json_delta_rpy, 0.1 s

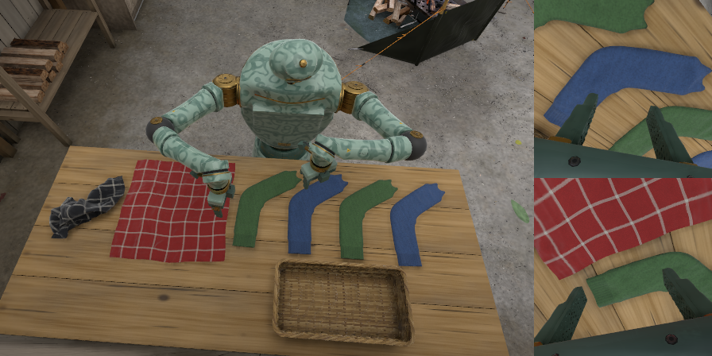R 566 -206 946, 0 -1 -100, -99 15 0, 90. L 470 105 949, 1 0 -100, -49 87 0, 58. Base. Camera 981 -40 1900, -48 -2 -88, -7 100 1

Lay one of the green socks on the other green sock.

{"right": {"position": {"x": 8.5, "y": 8.9, "z": -13.3}, "rotation": {"roll": 0.0, "pitch": 0.0, "yaw": 0.7}, "grip": 0.73}, "left": {"position": {"x": -11.2, "y": -9.1, "z": -13.9}}}
